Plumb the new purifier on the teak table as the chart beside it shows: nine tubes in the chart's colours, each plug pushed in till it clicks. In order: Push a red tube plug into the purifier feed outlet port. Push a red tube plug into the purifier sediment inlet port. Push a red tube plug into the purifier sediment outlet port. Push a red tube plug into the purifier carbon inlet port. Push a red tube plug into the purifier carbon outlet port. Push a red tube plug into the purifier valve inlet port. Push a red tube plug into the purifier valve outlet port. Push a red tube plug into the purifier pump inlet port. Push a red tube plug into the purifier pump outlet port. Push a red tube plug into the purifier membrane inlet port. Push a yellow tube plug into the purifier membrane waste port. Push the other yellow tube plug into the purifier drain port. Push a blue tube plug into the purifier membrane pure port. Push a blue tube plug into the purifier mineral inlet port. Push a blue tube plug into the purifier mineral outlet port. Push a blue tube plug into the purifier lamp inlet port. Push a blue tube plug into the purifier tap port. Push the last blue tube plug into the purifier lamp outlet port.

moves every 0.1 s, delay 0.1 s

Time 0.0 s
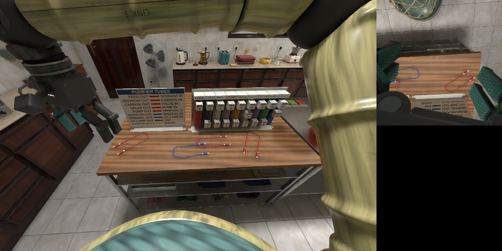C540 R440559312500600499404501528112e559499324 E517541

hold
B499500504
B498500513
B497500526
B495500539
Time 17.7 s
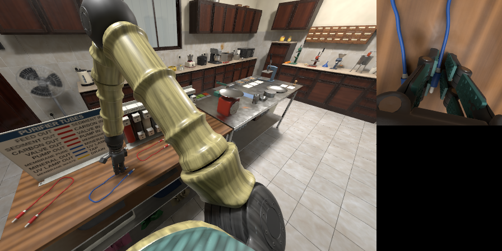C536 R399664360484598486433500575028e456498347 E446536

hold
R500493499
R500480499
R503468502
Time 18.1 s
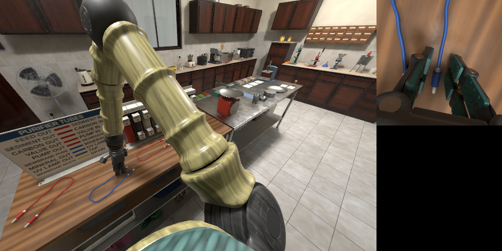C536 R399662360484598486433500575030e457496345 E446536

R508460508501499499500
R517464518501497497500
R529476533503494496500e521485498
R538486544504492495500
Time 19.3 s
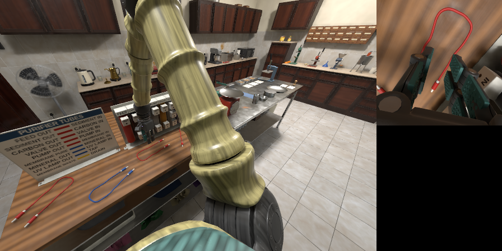C536 R439642408499600498418500557030e481486354 E446536

R519510527e507511517
R512507518
hold
R501500501
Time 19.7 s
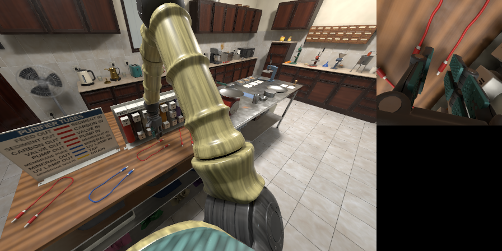C536 R446645418500600499417501556030e484489359 E446536

R500499499
hold
hold
hold
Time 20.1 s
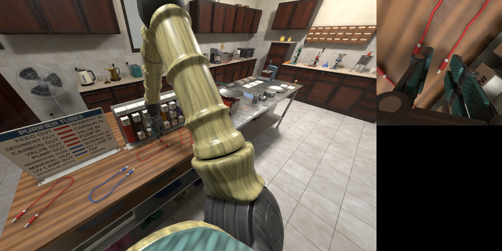C536 R446645418500600500417500556030e484489359 E446536

R498499498
hold
hold
hold
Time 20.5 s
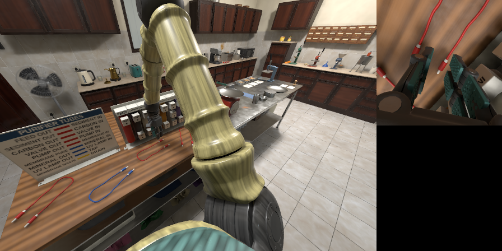C536 R446645418500600500417500556030e483489359 E446536

R498508504501504501493
R496516508502509503500
R495522510503512503500
R495523511503513503500
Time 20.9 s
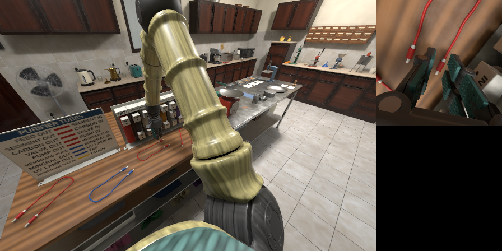C536 R444651421497600502424497565023e480493361 E446536

R495522508502510503500
R496521505502506502500
R498519502
R499517501
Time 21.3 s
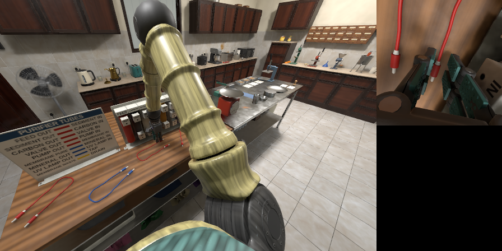C536 R443661424495600505431493572023e476500366 E446536

R499515500
R500512500
R501507500
hold
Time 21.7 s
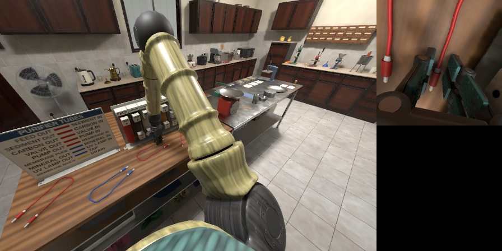C536 R443666424495600505431493572023e475504368 E446536

hold
R500500500500500500477
hold
hold
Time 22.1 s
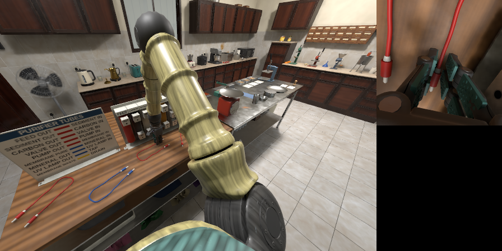C536 R443666424495600505431493572013e475504368 E446536

hold
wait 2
R503489492499500499500
R507477484498500498500
R509465479498500498500
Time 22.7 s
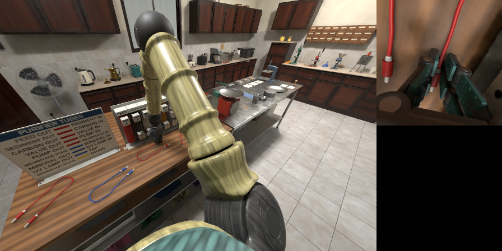C536 R444663422496600504431494572013e476499364 E446536

R508456478497500498500
R505449481497500497500e512464469
R503445486e513465466
R500440491e514466464
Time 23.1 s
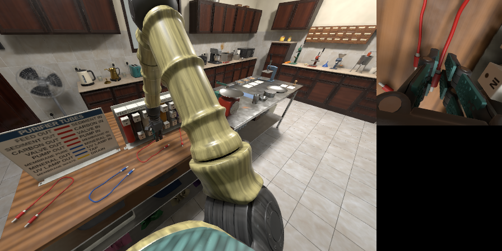C536 R447644414499600501431498572013e482484351 E446536

R498437493499500499500e516468463
R496435494499498499500
R495435495499496499500
R494435494499492499500
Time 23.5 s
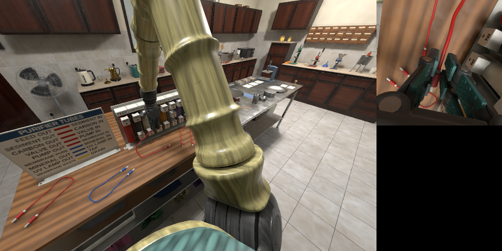C536 R446616411499600501429499571013e490471335 E446536

R492435491499487500500
R490437489500481500500e531481477
R489441488500475499500
R489450487499472499500
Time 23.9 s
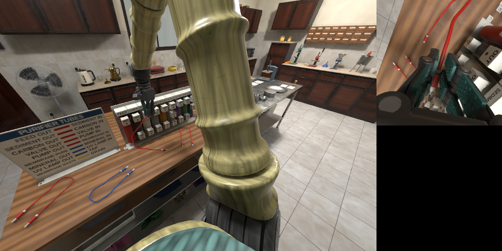C536 R442588407500600501415499552013e502462324 E446536

R489460487499470500500
R489466488500469500500
R489468488500470500500
R489470487499470500500e527499508
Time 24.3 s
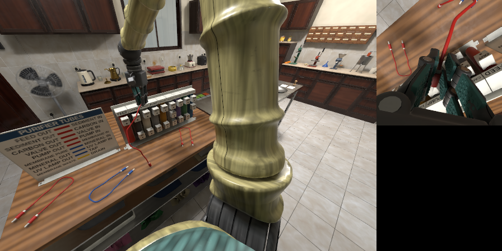C536 R438570401500600501400500509013e514459323 E446536

R489470487499470500500e526501510
R489471489500470500500e523502509
R489476488500470500500e519503511
R489495489500472500500e513506516
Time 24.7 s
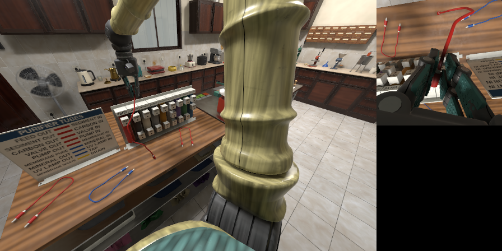C536 R433558396499600501407500463013e525460327 E446536

R490520492500476500500e505509521
R492544497499485500500e494511523
R494558501499494500500e485511522
R494564501e479512522
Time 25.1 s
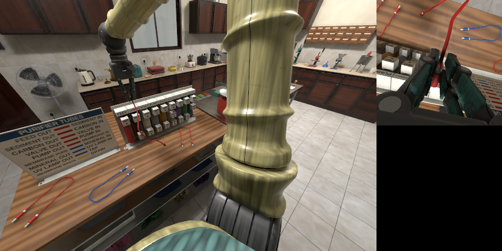C536 R429569393500600500422500437013e522464336 E446536

R493563500501500500500e475513520
R486559496e468513517
R479554493501501501500e463513513
R477546494e465513511
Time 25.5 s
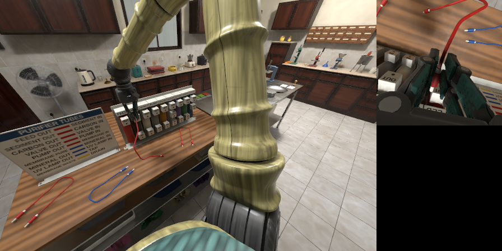C536 R424596392500600500422500437013e508470344 E446536

R480537497501500502500e471514511
R486525504e480512510
R491515509e487510510
R494506506e493506506
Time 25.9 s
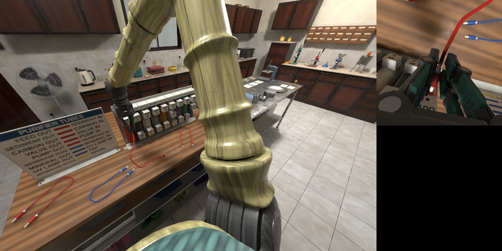C536 R417611393499600501422500437013e498475349 E446536

R497501502501500500500e498501502
hold
hold
hold
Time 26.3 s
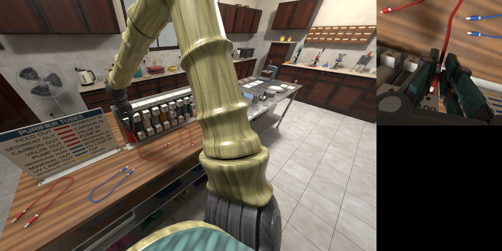C536 R416612394499600502422500437013e497476349 E446536

R501500500
hold
R501499500
hold
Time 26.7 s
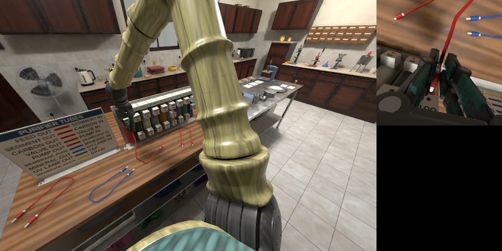C536 R416612394499600502422500437013e498476349 E446536

hold
hold
R496501502
R493501506500501500500
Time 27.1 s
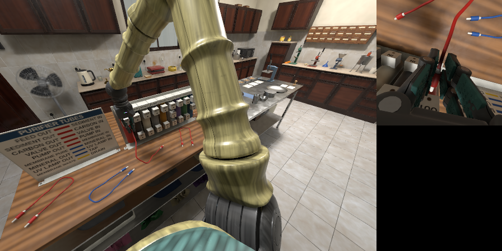C536 R415612394499600502422500437013e497476350 E446536

R493501507
R495500505
R496499504
R497499504
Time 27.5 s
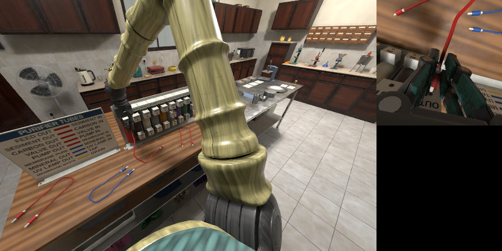C536 R413613397499600501422500438013e495478351 E446536

R496500505
R494500506
R492500509
R490501512
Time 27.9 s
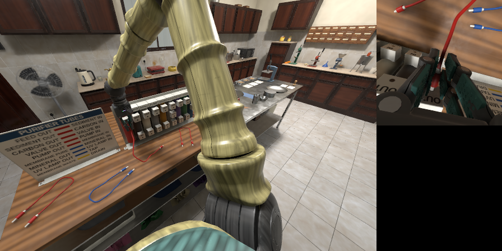C536 R411613400499600501422500438013e493480353 E446536

R493500509
hold
R497501502
R498501501
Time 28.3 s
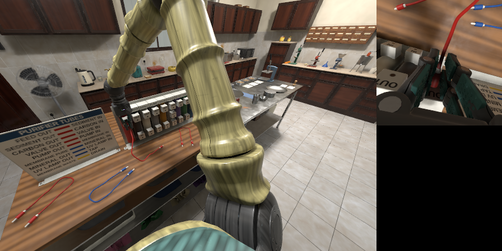C536 R410613401499600501422500438013e492481354 E446536

hold
hold
R499500500500500500500
hold
hold
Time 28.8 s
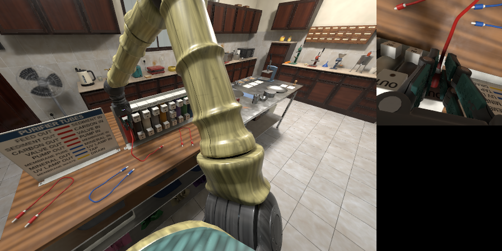C536 R410613401499600501422500438013e493480353 E446536

hold
R500500500500500500500
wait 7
R500500500500500500517
hold
hold
hold
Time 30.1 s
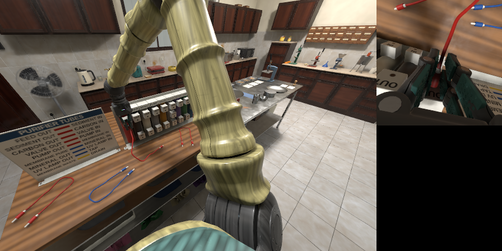C536 R410612401499600500422500438013e493480353 E446536

hold
hold
R500498499
R501489497501500501500
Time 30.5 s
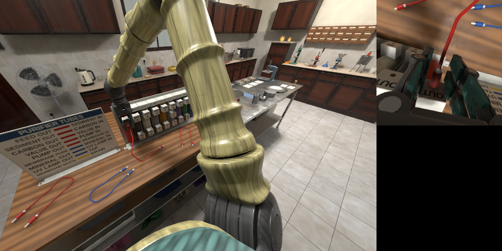C536 R410613401499600500422500438030e493480353 E446536

R503478495
R513471496500504500500
R524472500499508499500
R539483509499514500500
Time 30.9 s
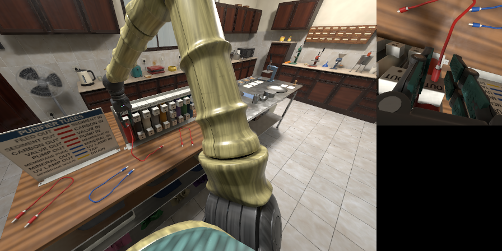C536 R414603400499600501419500441030e501474348 E446536

R551494516500519500500
R558499520500522499500e528491494
R558501519499523499500e526493495
R554511517499525500500e515495496
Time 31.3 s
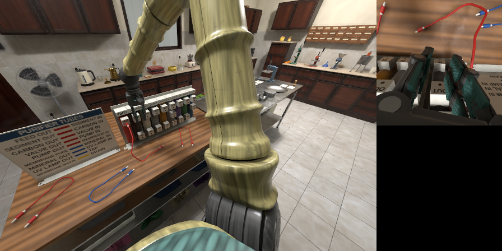C536 R437600407499600501406499467030e513470345 E446536

R546523515500527499500e501499499
R527540508500527499500
R508554501500526499500
R498559497500523499500
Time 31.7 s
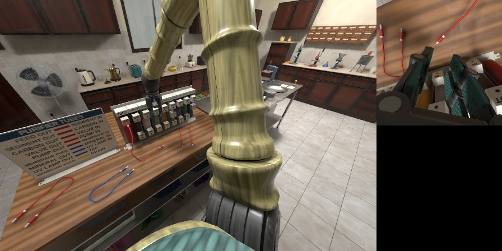C536 R452613412499600500400499507030e507472348 E446536

R495555495500519499500
R496548496501515500500
R497543497501510501500e477521518
R498535498500505501500e486519518
